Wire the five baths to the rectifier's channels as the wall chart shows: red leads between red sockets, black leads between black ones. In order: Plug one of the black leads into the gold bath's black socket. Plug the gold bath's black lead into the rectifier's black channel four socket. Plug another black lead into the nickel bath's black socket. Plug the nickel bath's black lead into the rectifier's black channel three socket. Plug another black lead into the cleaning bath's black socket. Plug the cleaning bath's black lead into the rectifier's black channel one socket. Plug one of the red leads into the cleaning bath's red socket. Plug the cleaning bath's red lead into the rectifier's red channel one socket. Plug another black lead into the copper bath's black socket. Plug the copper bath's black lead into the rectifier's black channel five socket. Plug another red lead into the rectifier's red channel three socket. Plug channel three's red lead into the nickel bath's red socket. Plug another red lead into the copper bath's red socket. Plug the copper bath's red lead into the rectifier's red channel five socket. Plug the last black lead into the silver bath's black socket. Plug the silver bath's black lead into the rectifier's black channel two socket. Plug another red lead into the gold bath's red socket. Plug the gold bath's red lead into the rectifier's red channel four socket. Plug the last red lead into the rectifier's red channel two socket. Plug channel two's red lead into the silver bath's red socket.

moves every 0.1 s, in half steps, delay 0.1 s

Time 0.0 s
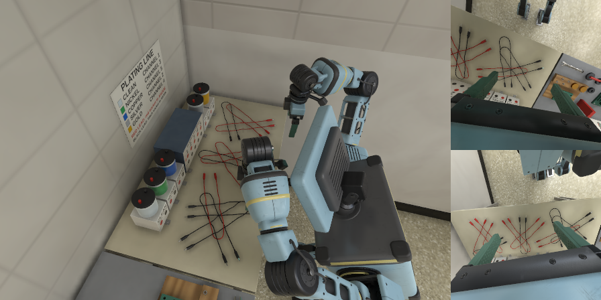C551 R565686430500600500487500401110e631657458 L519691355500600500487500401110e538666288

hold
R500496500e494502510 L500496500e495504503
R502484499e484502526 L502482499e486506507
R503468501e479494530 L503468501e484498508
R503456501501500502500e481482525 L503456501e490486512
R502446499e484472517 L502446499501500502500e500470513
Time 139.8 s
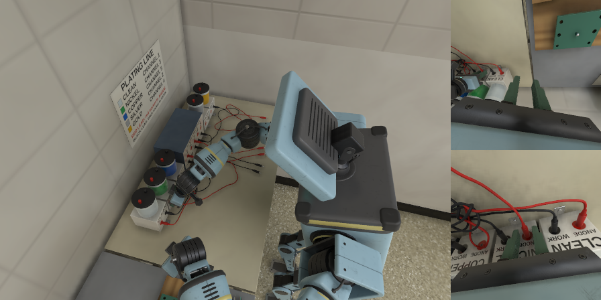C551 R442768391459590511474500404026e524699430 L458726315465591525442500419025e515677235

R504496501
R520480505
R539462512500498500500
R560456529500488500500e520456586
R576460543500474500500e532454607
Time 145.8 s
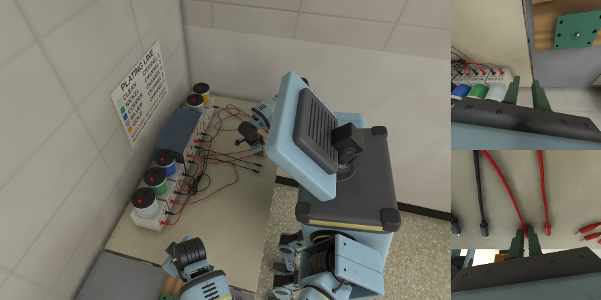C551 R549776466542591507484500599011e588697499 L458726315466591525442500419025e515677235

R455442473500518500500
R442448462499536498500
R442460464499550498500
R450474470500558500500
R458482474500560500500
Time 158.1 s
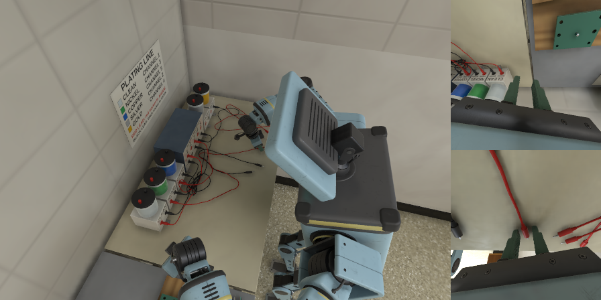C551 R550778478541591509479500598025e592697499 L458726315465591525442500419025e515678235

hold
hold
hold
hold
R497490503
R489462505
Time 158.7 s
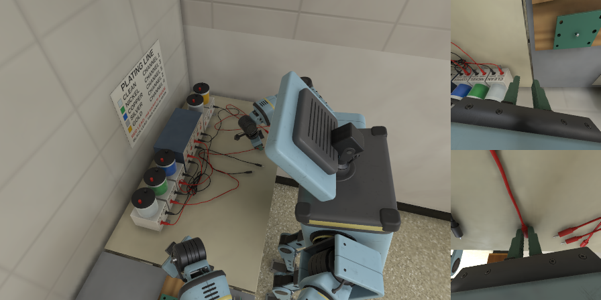C551 R549776479542590509479500598011e592696499 L458726315466591525442500419025e515678235

R472440506500510500500
R458436507500530500500
R453446509500546500500
R459462509500556500500e482486497
R465474510500560500500e487488497
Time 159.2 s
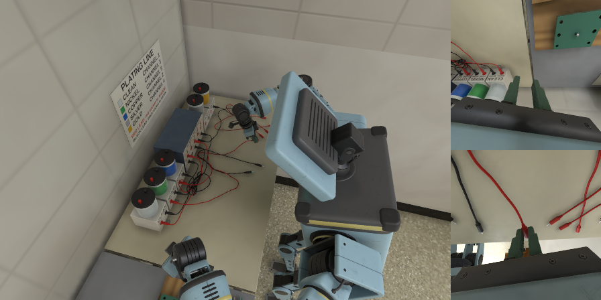C551 R539762481542591494515500599011e589693499 L458726315465590525442500419025e515677235

R469478509500560500500
R471482506500560500500
R469482507500560500500
R469484509500558500500
R469484507500558500500
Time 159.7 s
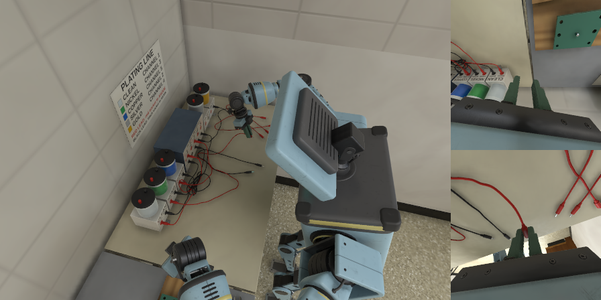C551 R531758483533591474561500579011e588692499 L458726315465591525442500419025e515677235

R469484507500560500500
R467484507500560500500e502492501
R465486510500560500500e509490502
R465486508500560500500
R465486508500560500500
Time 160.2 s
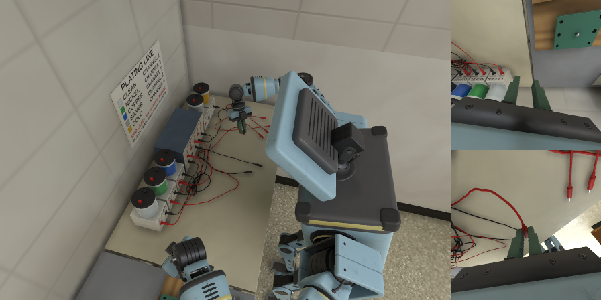C551 R522754485515591460594500534011e590691499 L458726315466591525442500419025e515677235

R465486508501560502500
R465490508500560500500
R465490508500560500500
R464490506500560500500
R464492506500560500500e515492502
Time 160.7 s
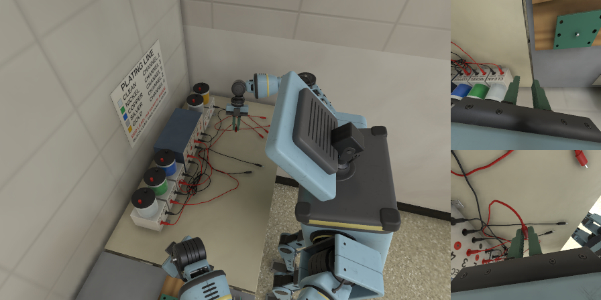C551 R512750487491591459598500478011e593691500 L458726315465591525442500419025e515677235

R465494508500560500500e509490502
R465492508500560500500
R466494505500560500500
R466496505500560500500
R467496507500560500500
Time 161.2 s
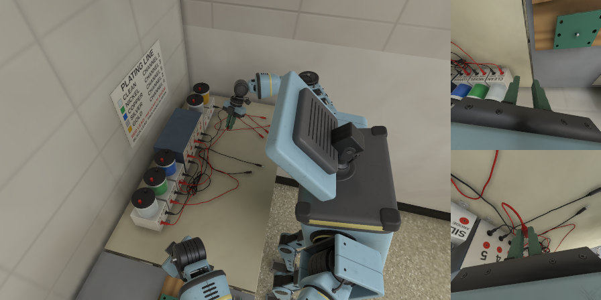C551 R503749489470591470571500429011e596689500 L458726315465591525442500419025e515677235

R467496507500560500500
R467500507500560500500
R468502505500560500500
R470502504500560500500e485490498
R470502504500562500500e476488496
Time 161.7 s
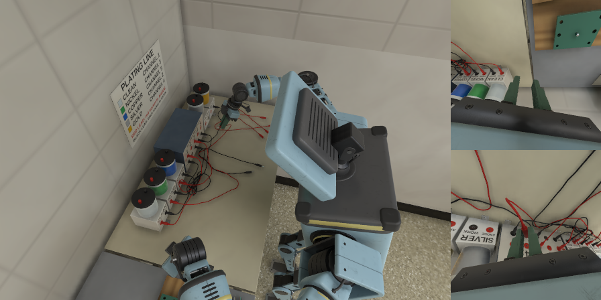C551 R493749490458591493517500401011e593688500 L458726315465591525442500419025e515677235

R466506505500562500500e463492494
R460512507500560500500
R455526509500550500500
R453542509500530500500
R465544508500514500500
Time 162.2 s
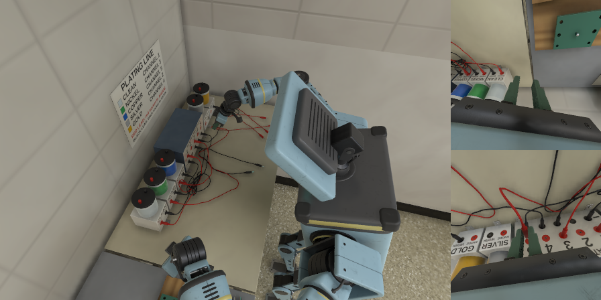C551 R483754492459591510477500403011e581688497 L458726315465591525442500419025e515678235

R483526505
R496508501
hold
hold
hold
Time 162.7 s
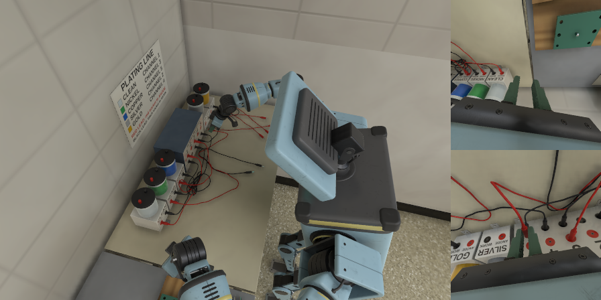C551 R481758493459591511475500403011e578690496 L458726315465591525442500419025e515678235

R487498504500502500500
R475494507501502502500
R471496506
R472498506
R479498506
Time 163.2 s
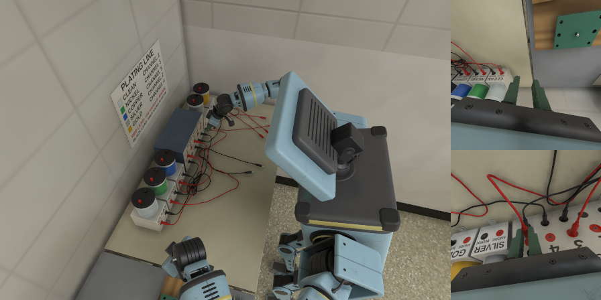C551 R475757494458590511474500403011e573690494 L458726315465591525442500419025e515678235

R483498505
R487500504
R488500503
R492500502
hold
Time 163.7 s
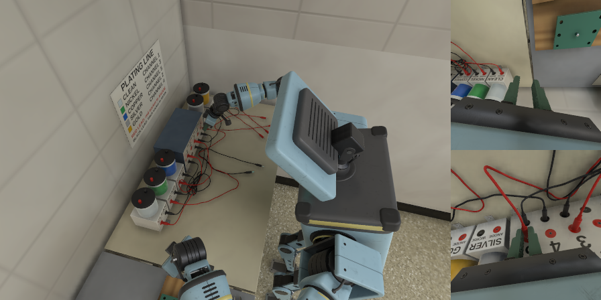C551 R472757495459590511474500403011e571691493 L458726315465591525442500419025e515678235

hold
hold
R487500504
R476500505
R473500508
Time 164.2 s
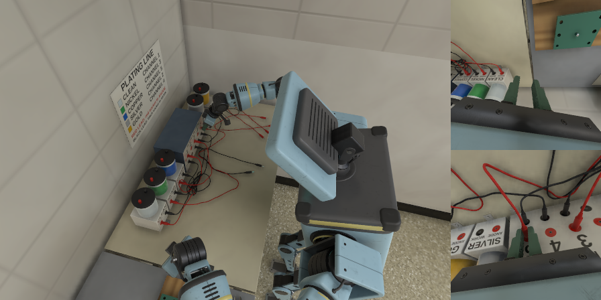C551 R471757495459591511474500403011e569691492 L458726315465590525442500419025e515678235

R473502508
R479500506
R481500505
R490500503e502492501
R498500501
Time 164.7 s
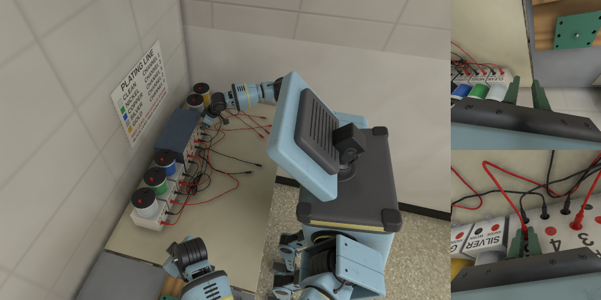C551 R471757496460591511474500403011e568691492 L458726315465590525442500419025e515678235

R500500500
hold
hold
R499500498500500500515
hold
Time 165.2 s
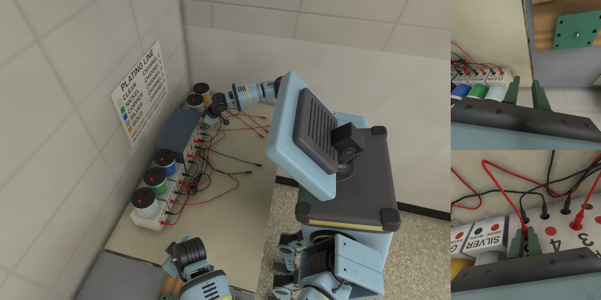C551 R470757495459590511474500403019e568690492 L458726315465591525442500419025e515677235

hold
hold
R502496501
R517480495
R537462483500498500500
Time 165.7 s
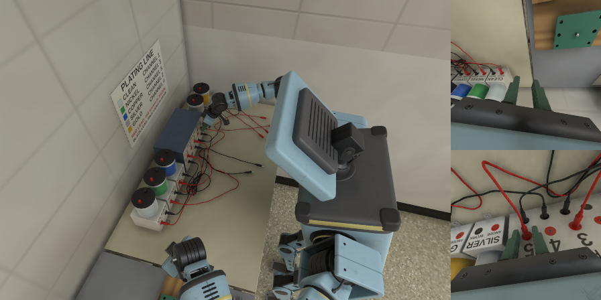C551 R472755495459590511474500403026e570689493 L458726315466591525442500419025e515677235

R556458472500482500500
R565468465500464500500
R559482467500450500500
R546492473500442500500
R539498477498440499500
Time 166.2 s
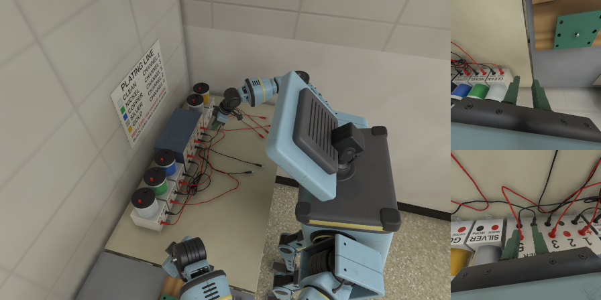C551 R488748486457590495513501401026e586688499 L458726315465591525442500419025e515677235

R537502477498440499500e524500506
R535502476500440500500e522498504
R535500476500440500500
R537504475500440500500
R539506477500440500500
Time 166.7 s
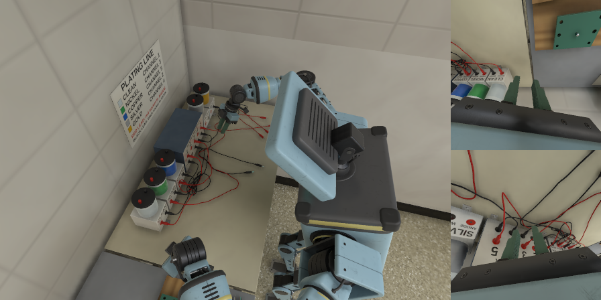C551 R496748481465590475559500419026e592689500 L458726315465591525442500419025e515677235

R539506475500442500500
R537506475500442500500
R536508473500440500500
R538510473500440500500e491498498
R539510475500440500500
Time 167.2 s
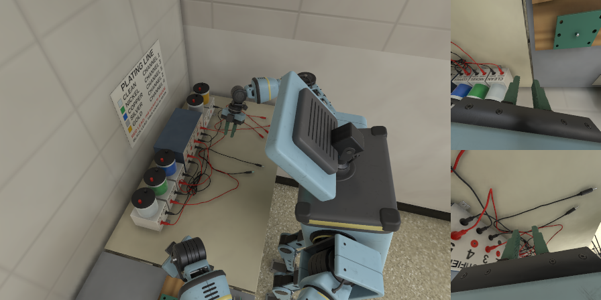C551 R508750473486590460595500468026e592690500 L458726315465590525442500419025e515677235

R537508475500440500500
R536514473499442498500
R536512473500442500500
R536514473500442500500
R537514475500440500500
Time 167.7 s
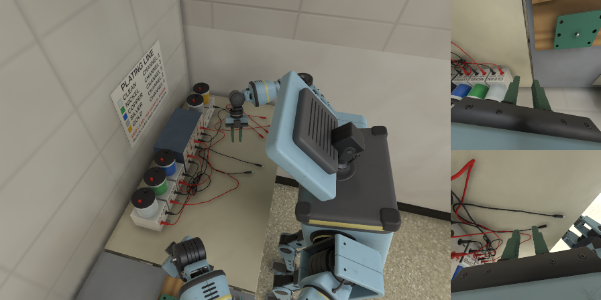C551 R517754466507590458599500517026e588691499 L458726315465591525442500419025e515677235

R535514476500440500500e478498496
R533514476500442500500
R532514474500442500500
R533516476500442500500
R533518476500442500500
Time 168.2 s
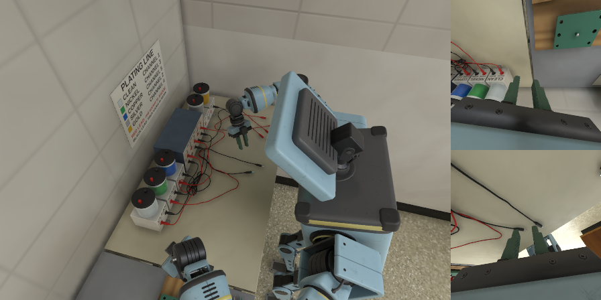C551 R527758459530590470571500570026e583692498 L458726315465590525442500419025e515677235

R531518477500442500500
R534520474500442500500e479502493
R540526472500446500500e484502494
R546536471500462500500
R546542471500478500500
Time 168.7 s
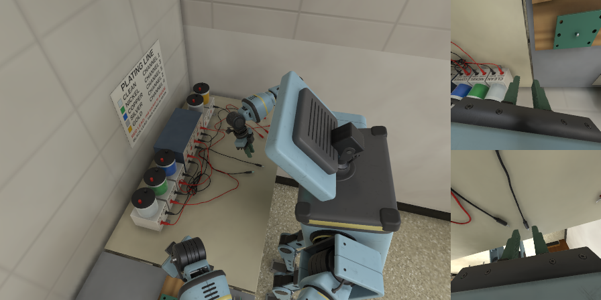C551 R536764452540590485535500594026e579694496 L458726315465591525442500419025e515677235

R531530483
R513514494
hold
hold
hold
R507516496
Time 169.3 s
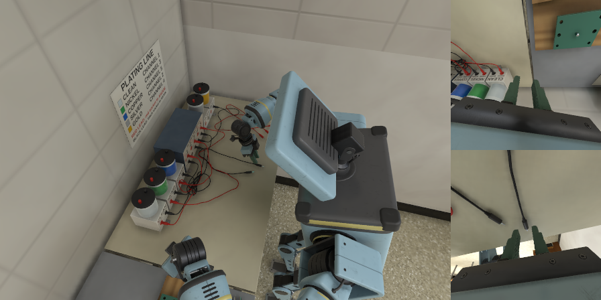C551 R540769450540590486531500595026e580696497 L458726315465591525442500419025e515677235

R515534494500502500500
R521544492
R519540493
R513526496
R506512498
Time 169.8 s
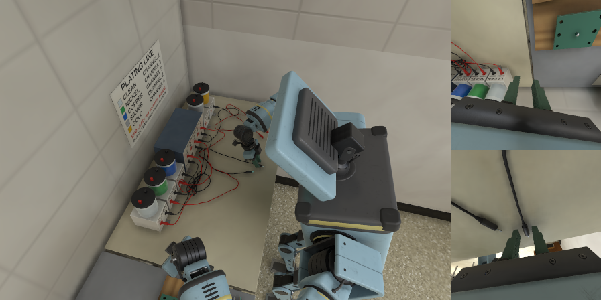C551 R544777448540590486532500595026e581699497 L458726315465591525442500419025e515677235

hold
hold
R502504499500500500474
hold
hold
hold
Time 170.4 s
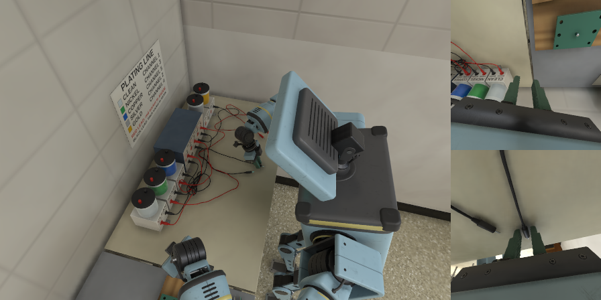C551 R544778448540591487532500595011e582699497 L458726315465591525442500419025e515677235

R501500502
R494478510
R486452523500504500500
R471440539500518500500e517470508
R461446553500536500500e519472507
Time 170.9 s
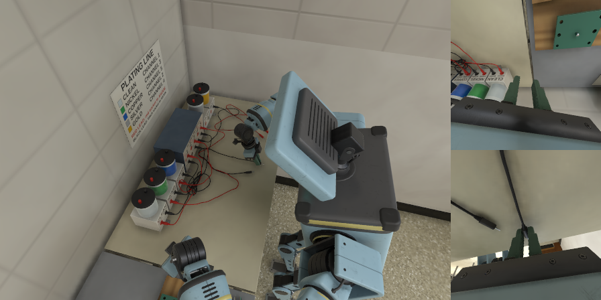C551 R541770453539591484537500593011e584696498 L458726315465590525442500419025e515677235

R461460554500550500500
R468472548500556500500
R473480543500558500500
R473484539500558500500
R471486539500558500500
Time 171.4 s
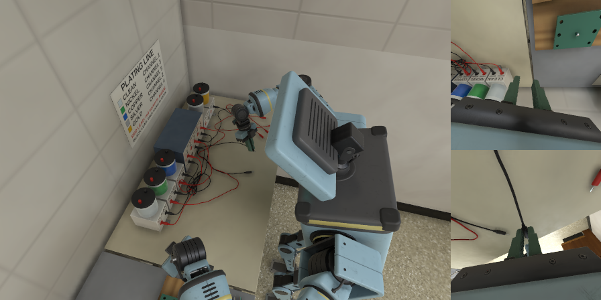C551 R533762466526591467578500563011e591693500 L458726315465591525442500419025e515677235

R470486542500558500500
R471488544500558500500
R469490544502560499500e519490503
R469490544500560500500
R467490547500558500500
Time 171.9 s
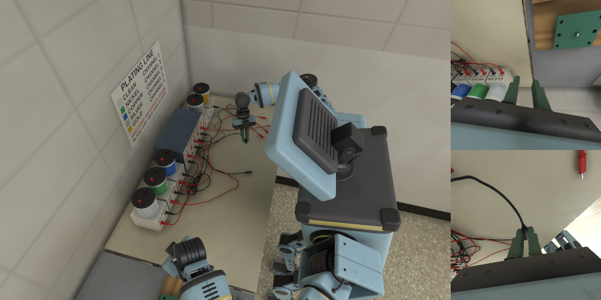C551 R524758478505591458599500512011e597692500 L458726315465591525442500419025e515677235

R467492547500558500500
R467494547500558500500
R467494547500560500500
R467496547502560499500
R467498547502558499500
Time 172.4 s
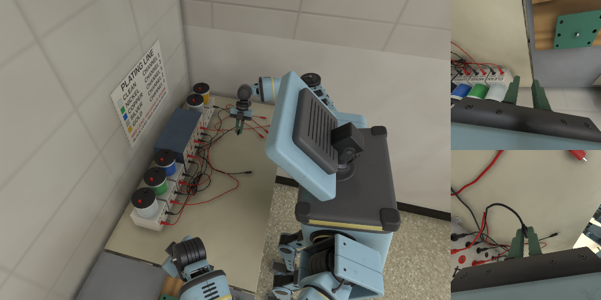C551 R516757489485591460593499463011e600692501 L458726315465591525442500419025e515677235

R467498545501558502500
R467498545501560502500e504492501
R467500545500560500500
R468502542500558500500
R470504542500558500500
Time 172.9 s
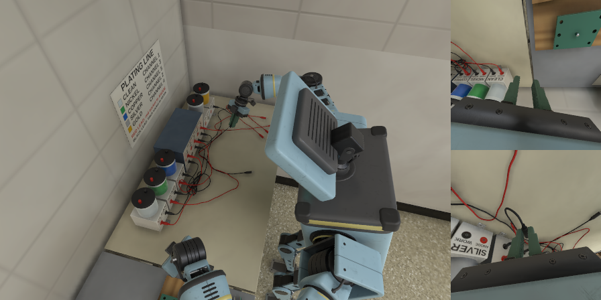C551 R507757501466591475559500419011e600691501 L458726315465591525442500419025e515678235

R470506540500560500500
R470506540502560499500
R471508537502560499500
R470510540500560500500
R464518543500558500500e459498495
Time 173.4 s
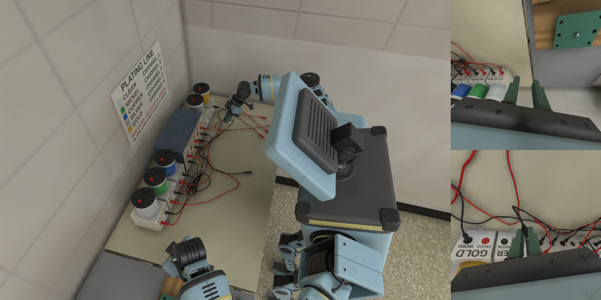C551 R499758512458591497508500400011e596691500 L458726315465591525442500419025e515678235

R462528548500554500500e448500492
R461540546500536500500
R468552540500518500500
R480538524
R492518508
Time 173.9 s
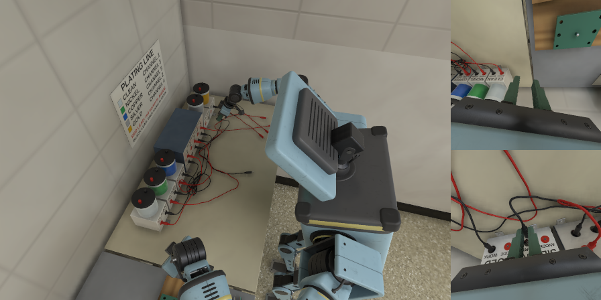C551 R490768524459591511474500403011e583695497 L458726315466591525442500419025e515677235

hold
hold
hold
hold
hold
hold
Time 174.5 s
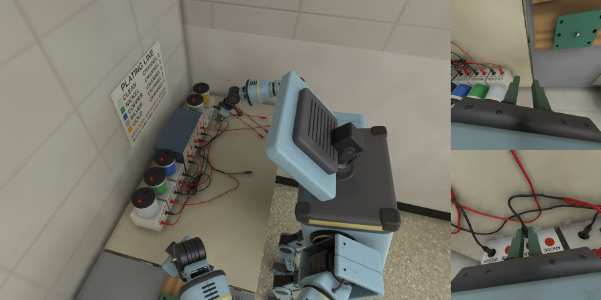C551 R489769524459591511474500403011e582695497 L458726315465591525442500419025e515677235

R488496501
R474494505
R469496507
R471500508
R479500506
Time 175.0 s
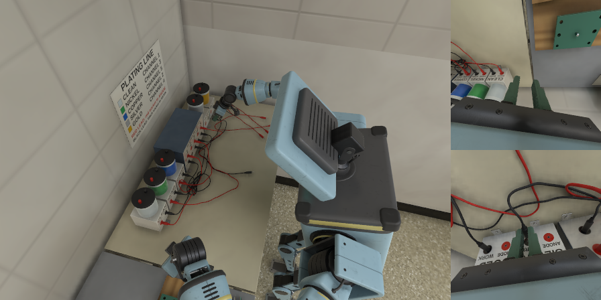C551 R484768525459591511475500403011e576696495 L458726315465591525442500419025e515677235

R485500504
R488500503
R488500501
R490500501501500502500
hold
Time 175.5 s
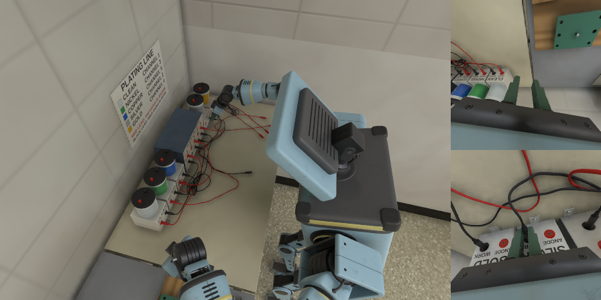C551 R481768526459591511474500403011e573697494 L458726315465590525442500419025e515677235

hold
hold
R486500502
R476500505
R472500506
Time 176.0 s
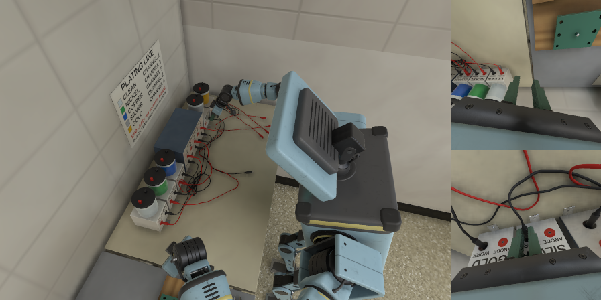C551 R480768527460591511474500403011e570698493 L458726315465590525442500419025e515677235

R471500506
hold
R481500505
R490500503
R500500500
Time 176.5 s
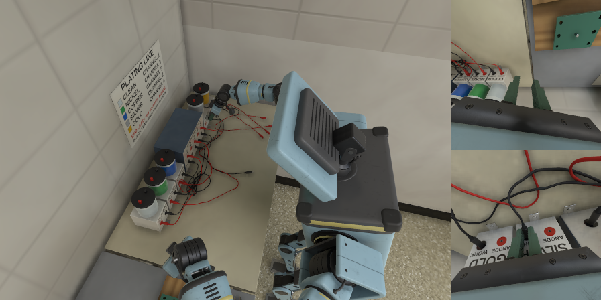C551 R479768527460591511474500403011e569698492 L458726315465590525442500419025e515677235

hold
R499500498
hold
hold
R499500498500500500516
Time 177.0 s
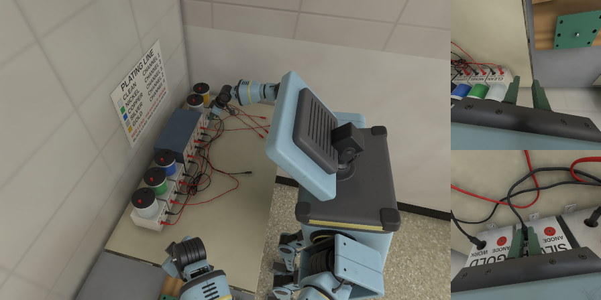C551 R479768527459590511474500403011e571698493 L458726315465591525442500419025e515677235

hold
hold
hold
R502496499
R516478489e524478512
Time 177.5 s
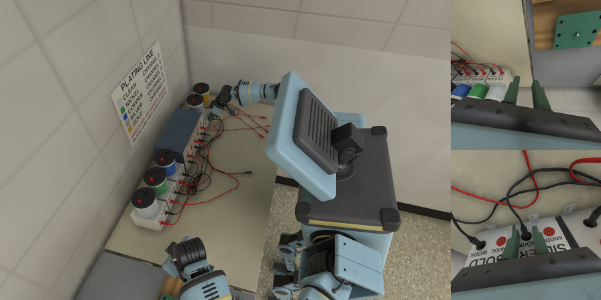C551 R479768526459590511474500403027e571698493 L458726315465591525442500419025e515677235

R530458475500498500500e548464522
R543454453500482500500
R546464435500464500500
R539472439500452500500
R531484448499444498500
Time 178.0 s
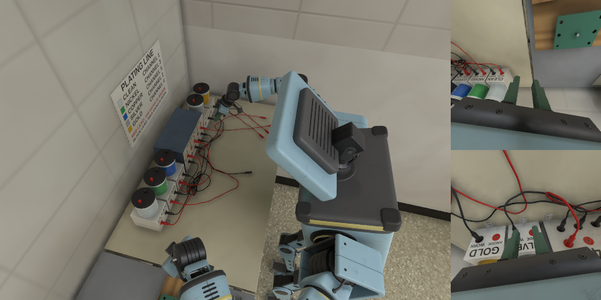C551 R490758513457590500501501400027e587691499 L458726315465591525442500419025e515677235

R524492454498440499500
R522492459498440501500
R520494459500440500500
R519494457500440500500e498498501
R521496457500440500500e494496500
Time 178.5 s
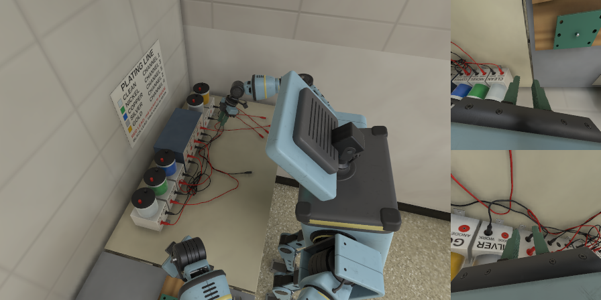C551 R495756502463591479549500413027e590692499 L458726315465591525442500419025e515677235

R521496457500440500500
R521498455498440501500
R522502454499440498500
R522500454500440500500
R520500453500440500500
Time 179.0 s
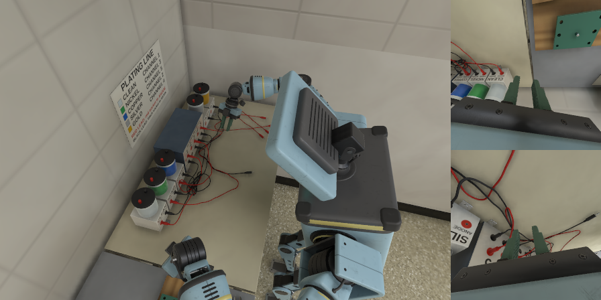C551 R501756490480591463588500453027e587693499 L458726315465591525442500419025e515677235

R520502453500442500500
R519502451500442500500e476496494
R522502452500442500500
R522502452500440500500
R520504453500440500500
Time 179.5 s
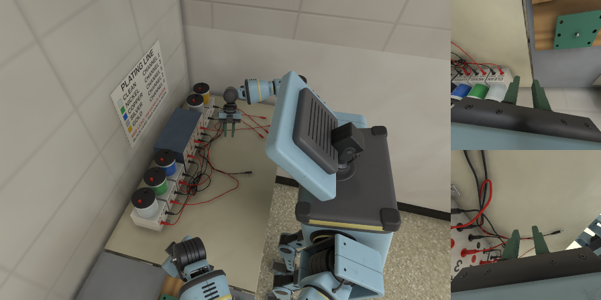C551 R507756477502591458600500506027e581693497 L458726315465591525442500419025e515677235

R519506451499442498500
R520506453499442498500
R521506455500442500500e470496490
R521506455500442500500
R519506455500442500500
